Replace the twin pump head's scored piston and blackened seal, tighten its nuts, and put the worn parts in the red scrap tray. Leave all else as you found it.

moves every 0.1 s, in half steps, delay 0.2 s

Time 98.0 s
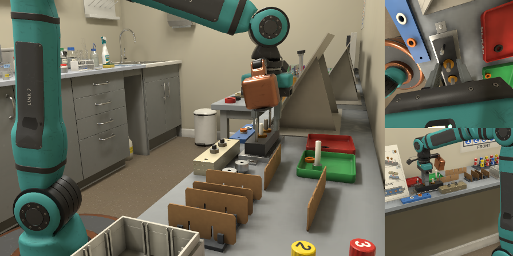C514 R543551444500600500591500459037

hold
R498498499
R498498499500500500483
hold
hold
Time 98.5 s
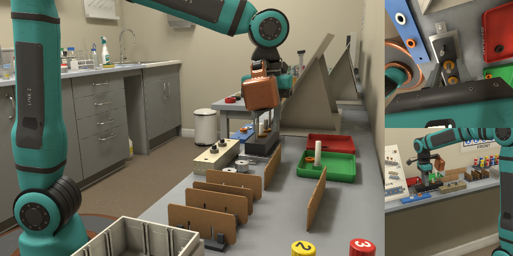C514 R543552444500600500591500459037

hold
R497484501
R498462499500502500495
R498432499
R496408499
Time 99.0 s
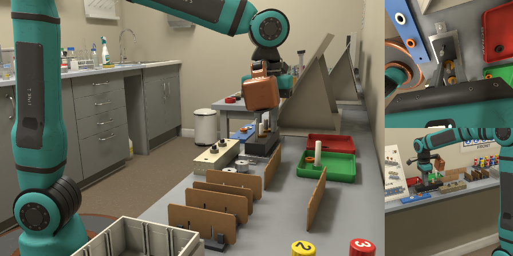C514 R543552444500600500591500459025

R481406500
R453426504
R424466508
R401510509
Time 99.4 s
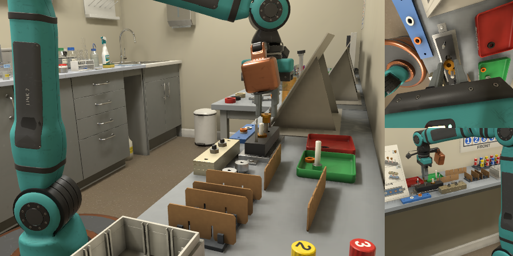C514 R543541444500600500591500458025

R401546509
R420570507
R448582505
R472588502
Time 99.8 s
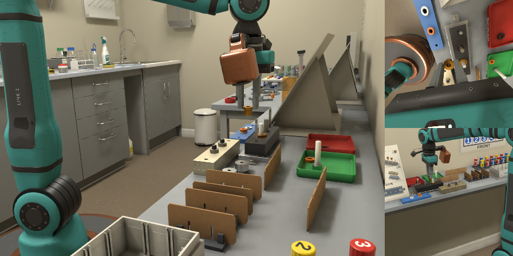C514 R530539445500600500591500458025

R487580500
R494566500
R496544501
R497522501
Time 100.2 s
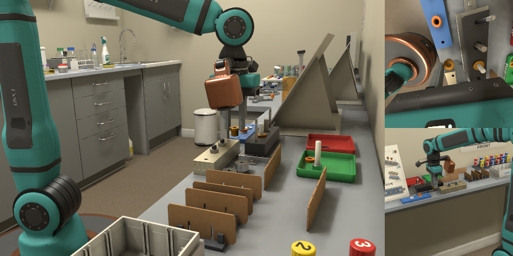C514 R524552445500600500591501458025

hold
hold
hold
R497500501500500500510
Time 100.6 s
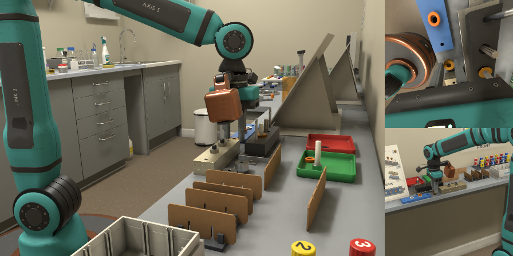C514 R524558445500600500591500458025

R498500499500500500509
R498498499
hold
R497482501
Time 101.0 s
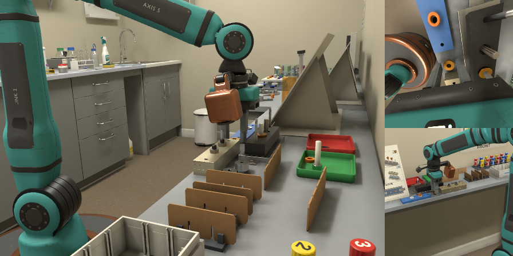C514 R524558446499600500591501458034

R497460501
R504432499
R520410498
R545400495500500500490
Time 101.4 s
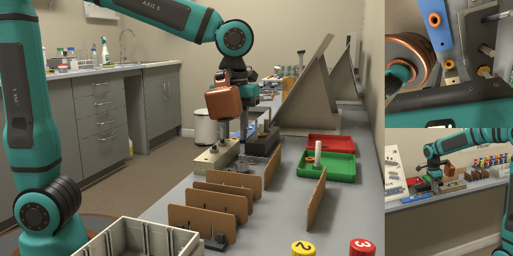C514 R524555446499600500591501458034

R573404493
R590430494
R590470493
R573514495
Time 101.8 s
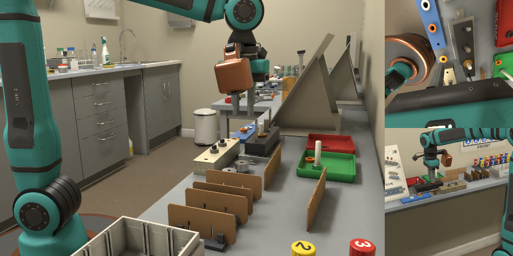C514 R531541445500600500591501458024

R545552495
R521564498
R506560500
R500542500
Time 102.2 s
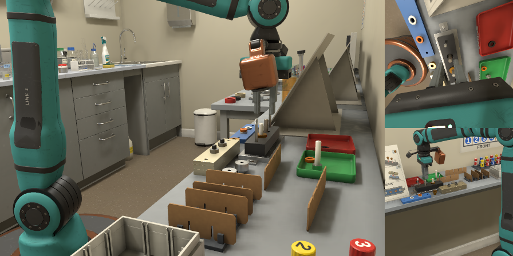C514 R542543444499600500591501458024

hold
R498510499
hold
hold
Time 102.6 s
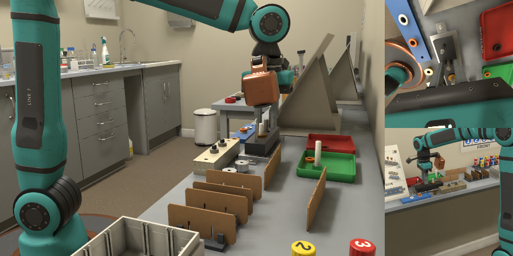C514 R543550444499600500591501458024

hold
hold
R497496501501500498483
hold
hold
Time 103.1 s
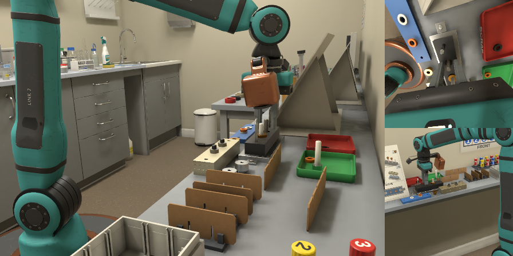C514 R543550444499600500591501458024

hold
R498484499
R498462499
R500434500498510499500
R503414499498528499500
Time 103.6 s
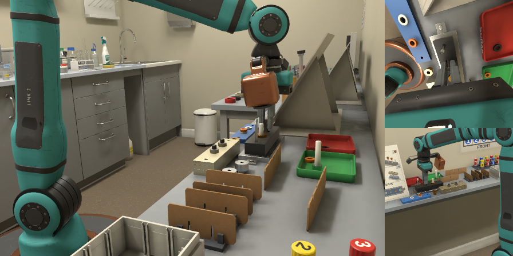C514 R543550444500600501591500458009

R509418499498556499500
R520442496500588500500
R545470491500604500500
R579490483500602500500
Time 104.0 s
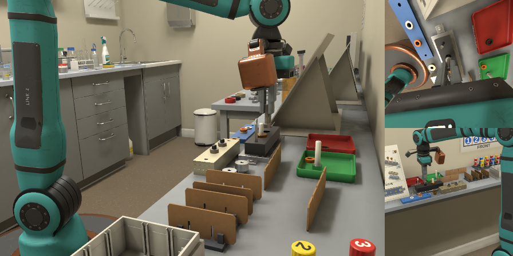C514 R543539444500600500585500448009

R608498477500582500500
R626502472500554500500
R621514475501530498500
R605532478501516498500
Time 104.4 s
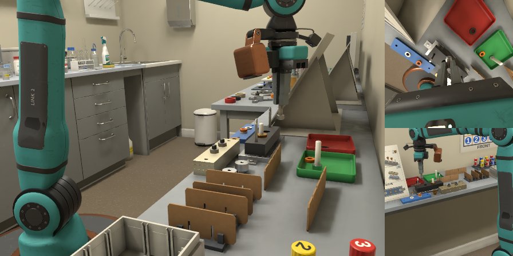C514 R553536442500600500548500412009

R574554485
R543572490
R518574497
R504564499
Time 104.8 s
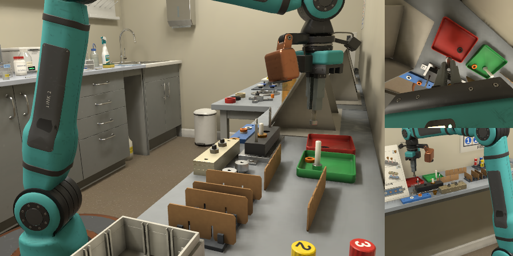C514 R571540439500600500535500406009

R498544499
hold
hold
hold
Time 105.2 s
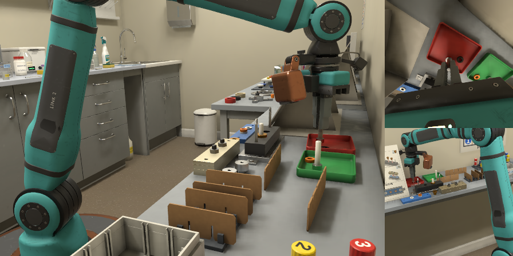C514 R573551439500600500535500406009

hold
R497498501500500500511
hold
hold
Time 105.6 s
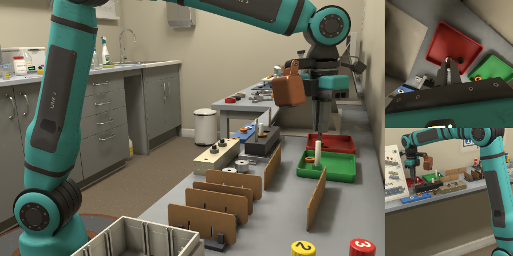C514 R573552438500600500535500406009

hold
R498484499
R498462499
R497436497500498500500
R494412492500496500500
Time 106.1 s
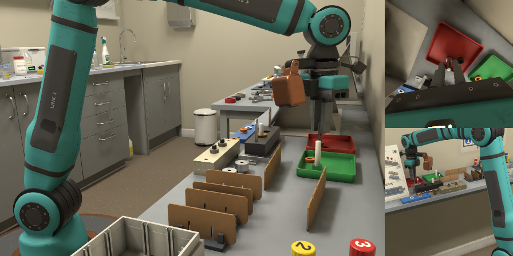C514 R573552439500600500535500406020

R486410472500484500500
R475420446500466500500
R461446417500448500504
R454472393500436500500
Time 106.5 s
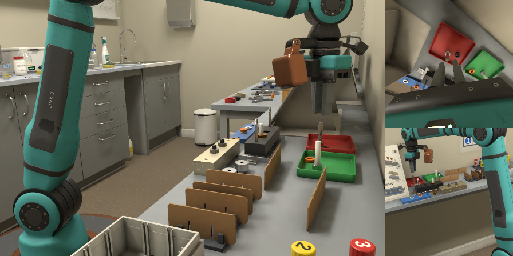C514 R572540437500600500538500408020

R446492383500428500500
R446504376500426500500
R448512379498426499500
R450516386498430499500
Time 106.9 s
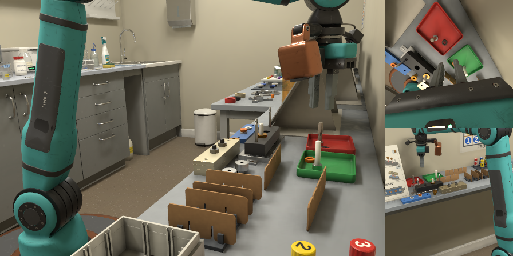C514 R566535421500600500567500425024

R458528407498444499500
R470540440498464499500
R484540470498482499500
R493528489
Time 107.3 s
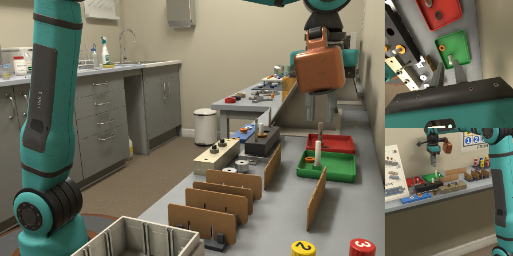C514 R560539404500600501588500453024

hold
hold
R497498501500500500500
R497498501
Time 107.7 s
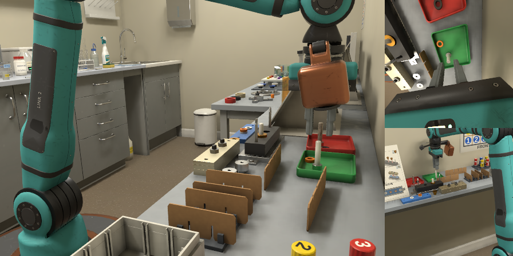C514 R559543401500600500591500458024

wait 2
R497516501
R497534501
R497548501
R497546501
R497532501
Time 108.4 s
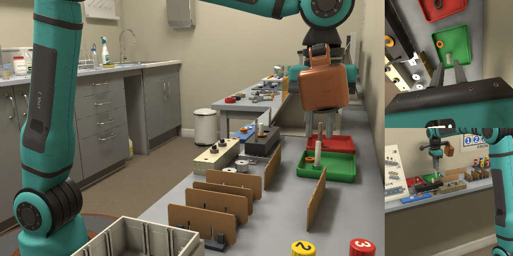C514 R559545402500600500591500458024

hold
hold
hold
hold
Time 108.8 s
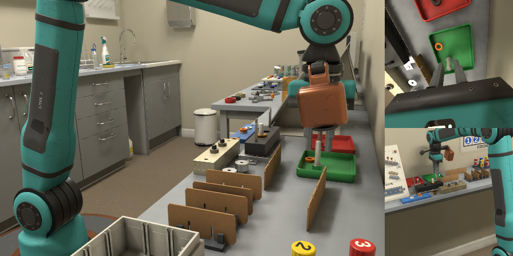C514 R559552402500600500591500458024

R498498499500500500484
hold
hold
hold
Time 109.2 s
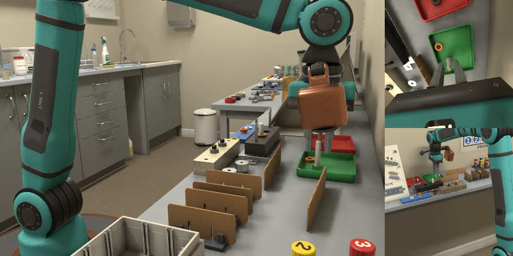C514 R559552402500600500591500458011

R498492499
R498470499500500500497
R495442503
R491414514
R485402535
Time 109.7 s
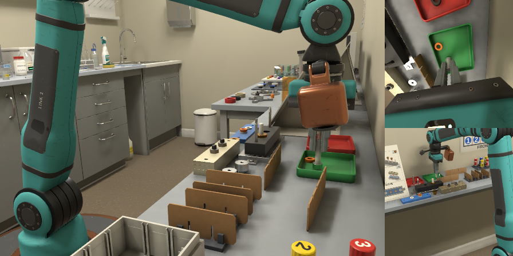C514 R559550402500600500591500458008

R474416569
R462438603
R452460627
R448470639
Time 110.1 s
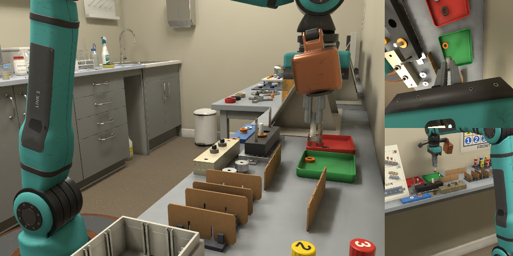C514 R556537408500600500591500458008

R447476643
R448480641
R453500626
R462526603
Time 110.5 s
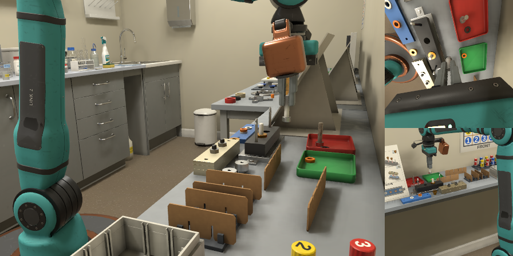C514 R549533428500600499591500458008

R475550566
R485560535
R491548514
hold
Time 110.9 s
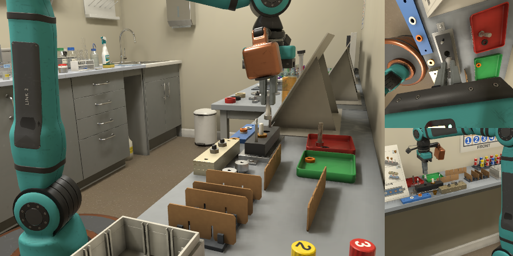C514 R543537444500600499591500458008

hold
hold
hold
hold
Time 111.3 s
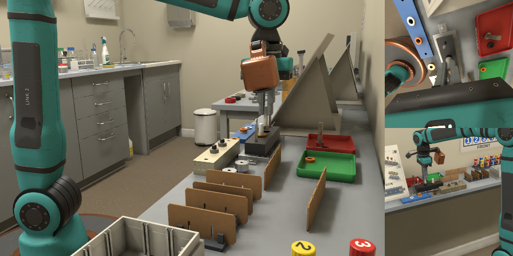C514 R543542445500600500591500458008

R500500500500498500500
R501506498
R501510498
R498512499
R498512499
R497512501
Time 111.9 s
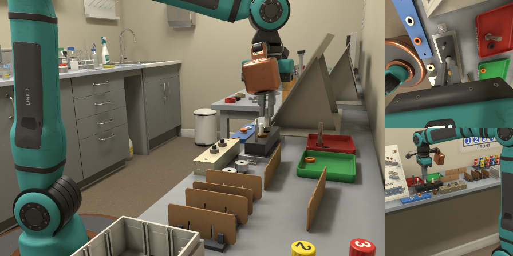C514 R543543444500600500591500459008

R497512501
R497512501
R496512499
R498512499
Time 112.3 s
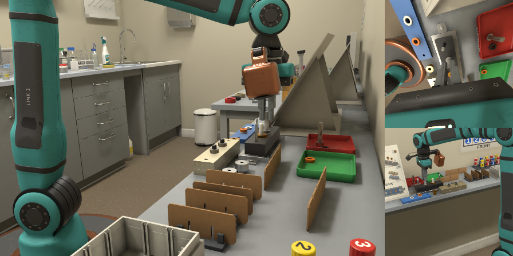C514 R543545444500600500591500459008

R498512499
R497512501
R497512501
R497512501
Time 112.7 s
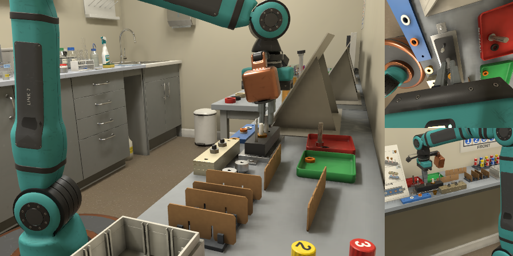C514 R543548444500600500591500459008

hold
hold
hold
hold
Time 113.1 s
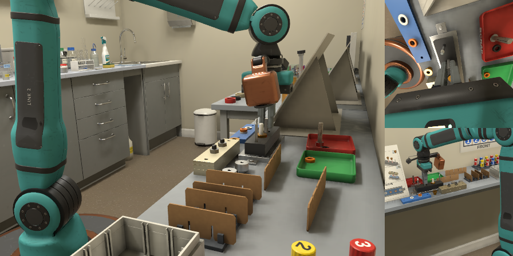C514 R543550444500600500591500459008

R496498499500500500511
hold
hold
hold
R498494499
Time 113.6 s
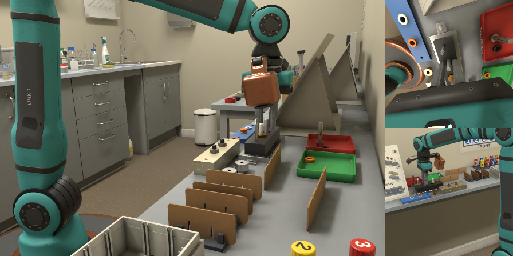C514 R543550444500600500591500459019

R497476501
R497452501
R491426501
R480414502
R451430504
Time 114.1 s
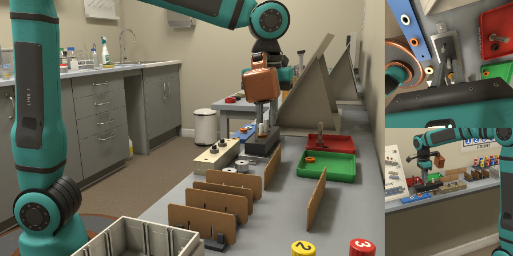C514 R543546444500600500591500459019

R421460505501500498518
R402502505
R401536507
R425562506
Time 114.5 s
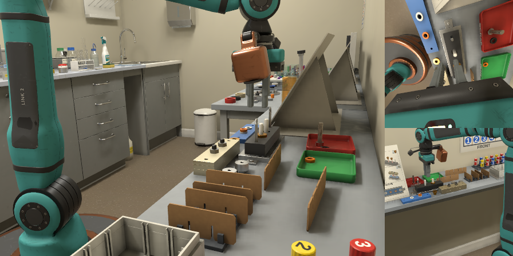C514 R536537445500600500591500459034

R451576504
R474574502
R487566500
R494544500
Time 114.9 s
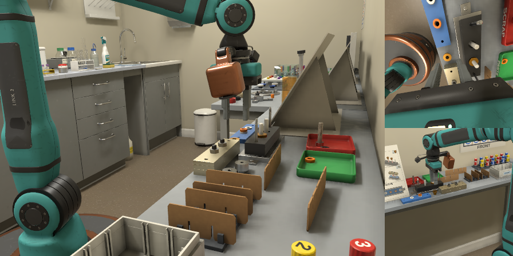C514 R525546445501600500591500459037

hold
hold
hold
hold
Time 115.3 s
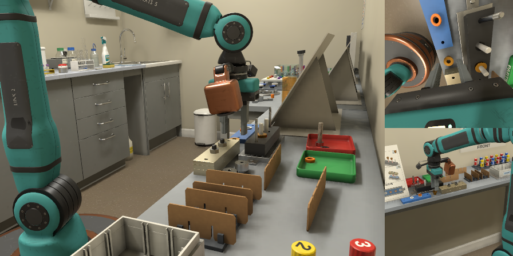C514 R524553445500600500591500459037

R499508502
R499518502499502502500
R499524502
R497522501
R497514501
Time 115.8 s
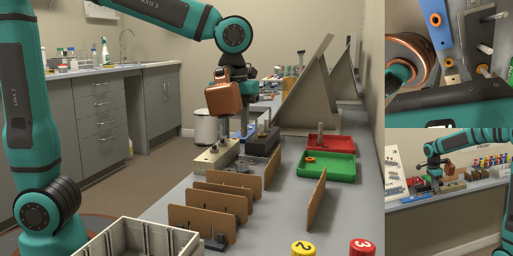C514 R524555445500600500591500458037

hold
hold
hold
hold
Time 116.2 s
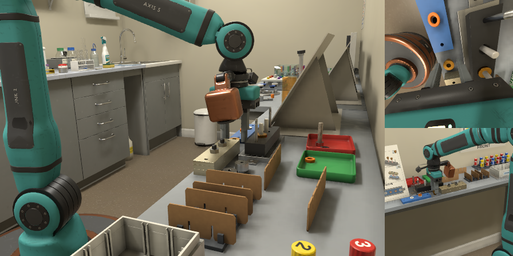C514 R524558446499600500591501458037

R498496499501500498482
hold
hold
hold
R498486499
